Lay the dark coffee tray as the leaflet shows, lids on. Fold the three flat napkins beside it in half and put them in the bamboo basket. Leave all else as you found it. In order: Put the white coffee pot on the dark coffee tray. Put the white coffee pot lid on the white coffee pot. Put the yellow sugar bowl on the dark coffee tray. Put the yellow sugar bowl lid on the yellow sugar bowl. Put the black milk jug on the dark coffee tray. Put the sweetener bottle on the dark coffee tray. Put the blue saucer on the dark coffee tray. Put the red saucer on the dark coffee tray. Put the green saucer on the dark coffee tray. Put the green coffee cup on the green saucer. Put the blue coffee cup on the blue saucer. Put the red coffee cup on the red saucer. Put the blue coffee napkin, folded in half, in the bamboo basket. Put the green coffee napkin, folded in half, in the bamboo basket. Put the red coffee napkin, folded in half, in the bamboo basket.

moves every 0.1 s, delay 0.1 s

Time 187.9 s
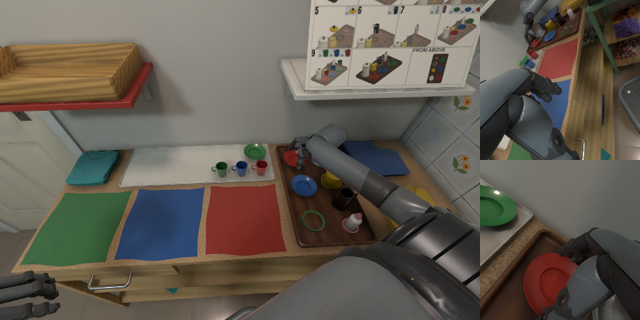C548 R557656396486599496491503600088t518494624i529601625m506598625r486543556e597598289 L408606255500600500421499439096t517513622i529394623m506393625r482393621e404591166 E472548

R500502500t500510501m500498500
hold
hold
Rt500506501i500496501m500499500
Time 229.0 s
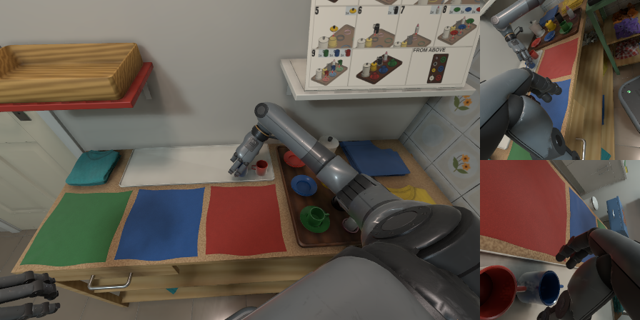C548 R501648380468591527447506415074t516501624i528592625m506592625r487540566e569601313 L408606255500600500421500439096t517513622i529394623m506393625r482393621e404591166 E472548

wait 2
R500500500
hold
R500503500501500500500
R501505500
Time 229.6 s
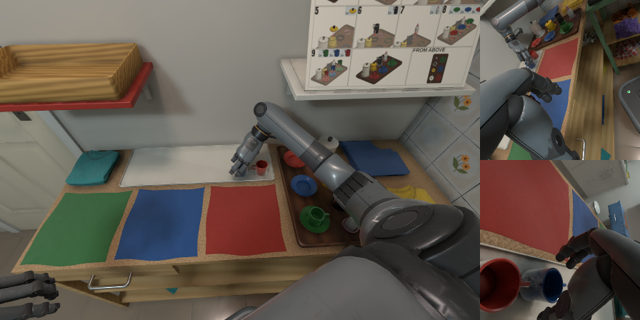C548 R501649380467591527448506415074t516501624i528592625m506592625r487540566e568600313 L408606255500600500421500439096t517513622i529394623m506393625r482393621e404591166 E472548

R501506500501500500500
R501505500
R501505500501501499500
R501505500
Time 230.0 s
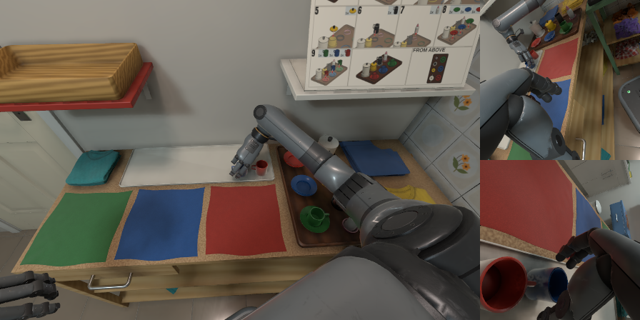C548 R502651380467590528448508415074t516501624i528592625m506592625r487540566e568601312 L408606255500600500421500439096t517513622i529394623m506393625r482393621e404591166 E472548

R500504499501500500500
hold
R500500500
hold
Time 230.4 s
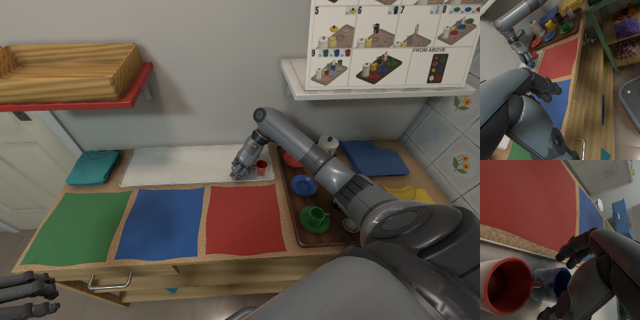C548 R502652380468590529448509415074t516501624i528592625m506592625r487540566e569602312 L408606255500600500421500439096t517513622i529394623m506393625r482393621e404591166 E472548

hold
Rt500505500i500495500m500494500
Rt500511500i499490500m500489500
Rt500511500i499489500m500488500
Rt500511500i499489500m500488500
Rt500510500i499489500m500488500
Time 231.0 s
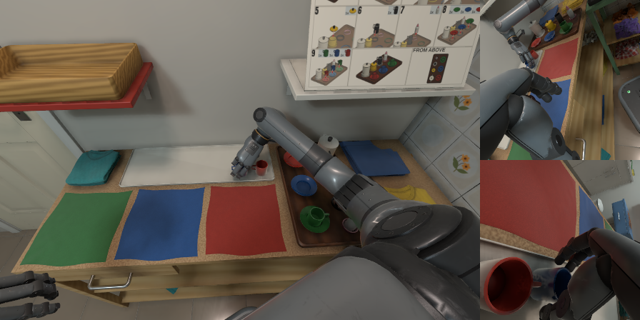C548 R502652380468590529448509415056t516510624i527583625m506583625r487540566e569602312 L408606255500600500421500439096t517513622i529394623m506393625r482393621e404591166 E472548

Rt500509500i499488500m500488500
Rt500509500i499494500m500495500
Rt501501499i500498499m500500499
Rt501507499i500497499m500498499r500500499
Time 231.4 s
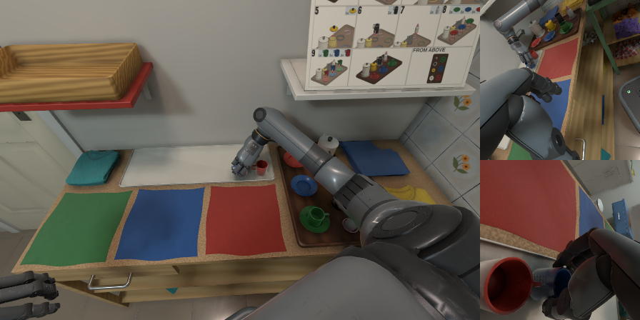C548 R502652380468590529448509415040t516516624i526574625m506572625r487540566e569602312 L408606255500600500421500439096t517513622i529394623m506393625r482393621e404591166 E472548

Rt502512498i500493499m500495498r500500497
Rt501514498i499493499m500494498
Rt501515497i499490498m500492498r500500497
Rt501515497r500500497
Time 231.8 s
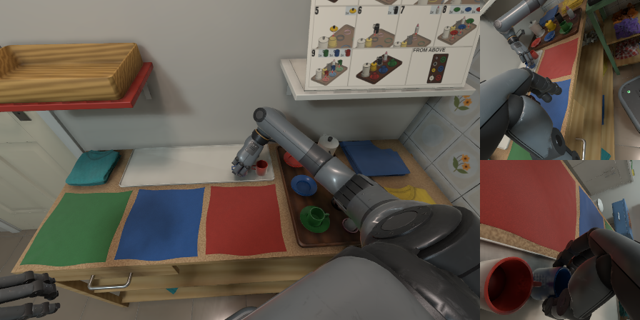C548 R502652380468590529448509415039t517517624i526574625m506572624r487540564e569602312 L408606255500600500421500439096t517513622i529394623m506393625r482393621e404591166 E472548

hold
Rr500500497
R500496499
R500488498r500501497
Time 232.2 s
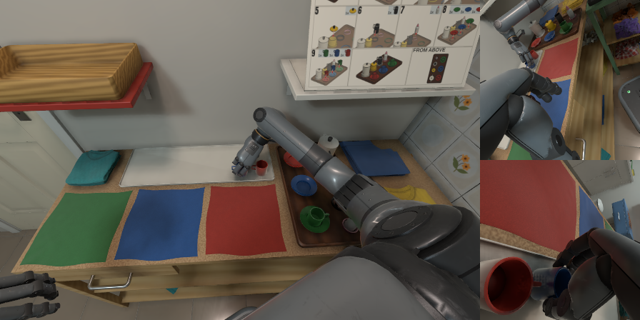C548 R502652380468590529448509415039t516517623i526573625m506571624r487540560e569602312 L408606255500600500421500439096t517513622i529394623m506393625r482393621e404591166 E472548

R500484494500504500500
R499486487500510500500
R499491481499515500500t501515498r500501498
R498495479499518501500
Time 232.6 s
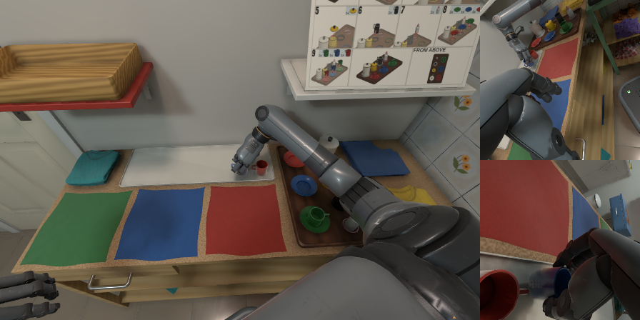C548 R502647377470590531442509419039t516517623i526573625m506571624r487541558e573602309 L408606255500600500421500439096t517513622i529394623m506393625r482393621e404591166 E472548

R498498479499518501500
R498498479499518500500
R498498481499518500500
R500499484499518500500
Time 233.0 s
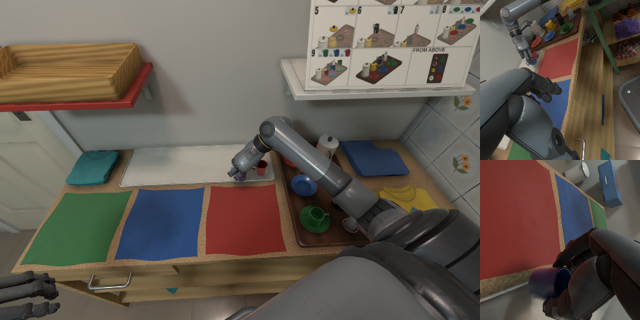C548 R501645368480590538421508440039t516517623i526573625m506571624r487542556e581608295 L408606255500600500421500439096t517513622i529394623m506393625r482393621e404591166 E472548

R501499487499518500500
R502500489500518500500
R503500490500518500500
R503500491500518500500e499510476
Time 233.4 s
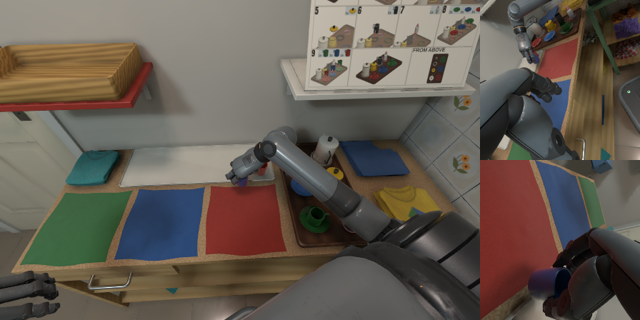C548 R502645363489590541408507460039t516517623i526573625m506571624r487542556e583610287 L408606255500600500421499439096t517513622i529394623m506393625r482393621e404591166 E472548

R503499492500518500500
R503499493500519500500
R503500493500519499500
R504500493500518499500
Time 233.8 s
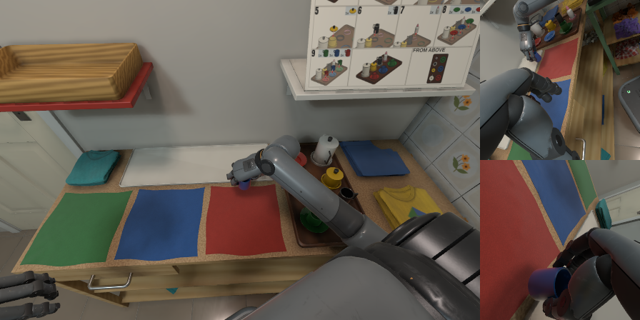C548 R504645359501591542401506491039t516517623i526573625m506571624r487542556e582615276 L408606255500600500421499439096t517513622i529394623m506393625r482393621e404591166 E472548

R503500494500518500500
R503500494500518500500
R504499494501518499500
R504499493501518499500
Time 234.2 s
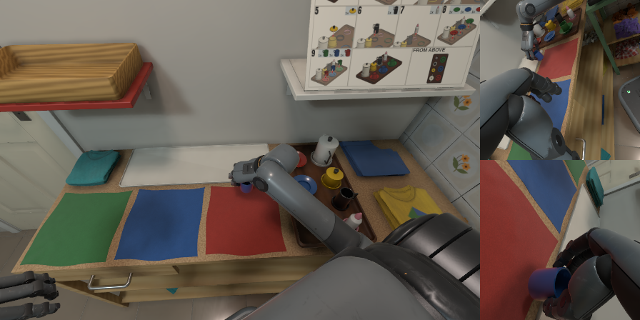C548 R506645356513591540402506518039t516517623i526573625m506571624r487542556e578619267 L408606255500600500421499439096t517513622i529394623m506393625r482393621e404591166 E472548

R504499494500518499500e483509481
R505500495500518500500
R505499495500518500500
R506500495500518499500
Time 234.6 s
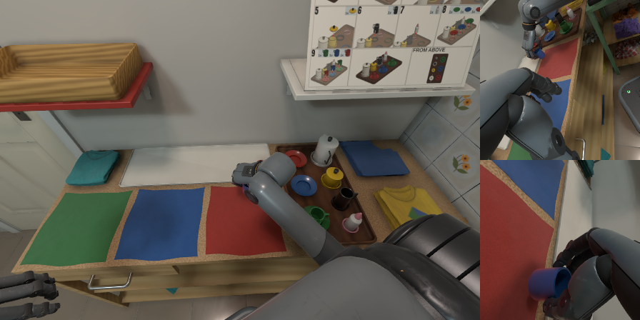C548 R508644354522591536409505541039t516517623i526573625m506571624r487542556e573621261 L408606255500600500421499439096t517513622i529394623m506393625r482393621e404591166 E472548

R508499497500518499500
R509499498500518499500
R511499499500518499500
R513500500500518499500e497501499
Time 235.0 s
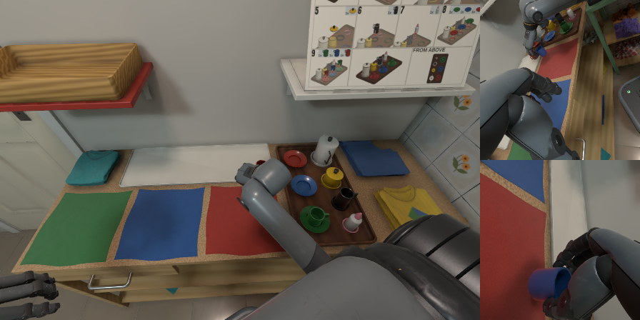C548 R511644352531591529424506564039t516517623i526573625m506571624r487542556e566623256 L408606255500600500421499439096t517513622i529394623m506393625r482393621e404591166 E472548

R514499501500519500500e501500503
R515499502500519500500e500500504
R515499502500518499500e501500506
R515498502500518499500t502516497r500501500e500501507
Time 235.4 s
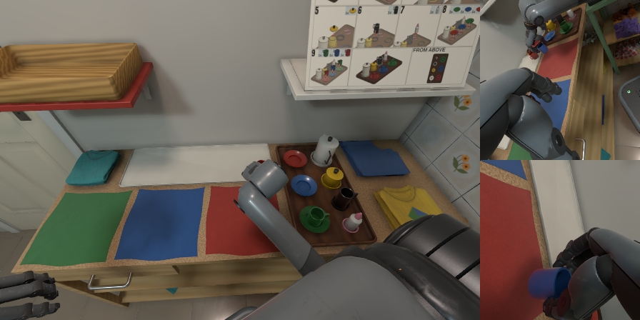C548 R518644352537591519445506583039t516517623i526573625m506571624r487542556e565623256 L408606255500600500421499439096t517513622i529394623m506393625r482393621e404591166 E472548

R515498502500518499500e498501507
R515499502500518499500e500500509
R515499503500518500500e499500509
R515499503500518500500e494501507
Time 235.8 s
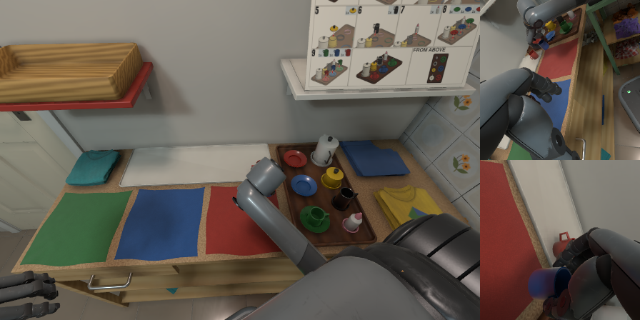C548 R524643353542590508469506595039t516517623i526573625m506571624r486543556e565623259 L408606255500600500421500439096t517513622i529394623m506393625r482393621e404591166 E472548

R516498503500518499500
R516498503500518499500e492502507
R518499503500518500500e499500511
R521499504500518500500e502499512
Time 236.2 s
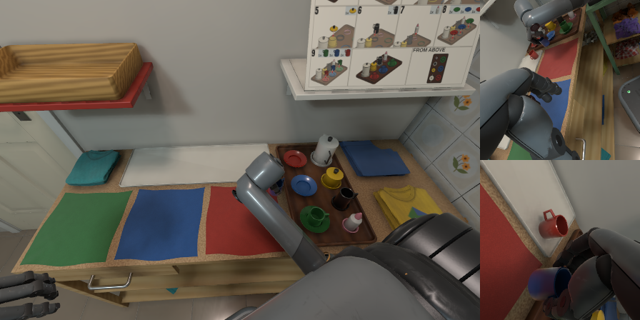C548 R532642354542591495499506600039t516517623i526573625m506571624r486543556e563624263 L408606255500600500421500439096t517513622i529394623m506393625r482393621e404591166 E472548

R525498507500518499500e499499511
R531498511501518499500
R535499513501518499500
R537499515501518500500
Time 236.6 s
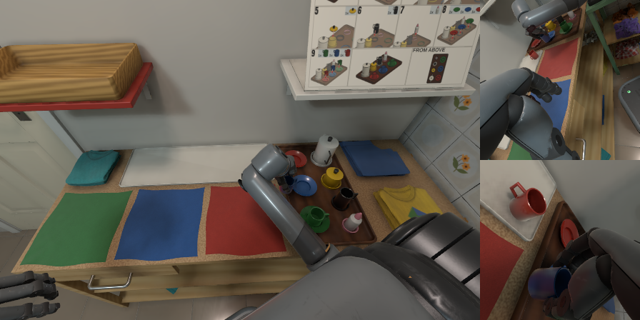C548 R542642356540591486523505597039t516517623i526573625m506571624r486543556e562624266 L408606255500600500421499439096t517513622i529394623m506393625r482393621e404591166 E472548

R534501513501516500500
R526504510501513499500
R517506506501510499500
R510505504500507499500
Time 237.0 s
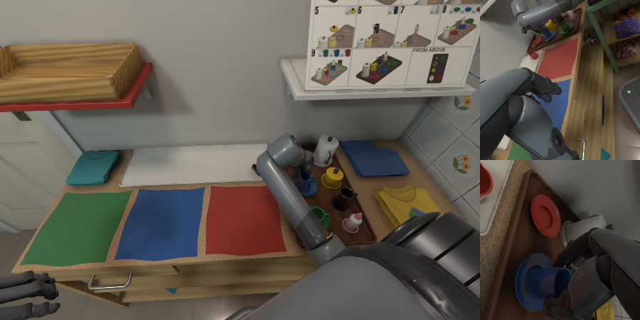C548 R556643361535591478546504589039t516517623i526573625m506571624r486543556e561624271 L408606255500600500421500439096t517513622i529394623m506393625r482393621e404591166 E472548

R505504501500504500500
R502502500
hold
R500500500
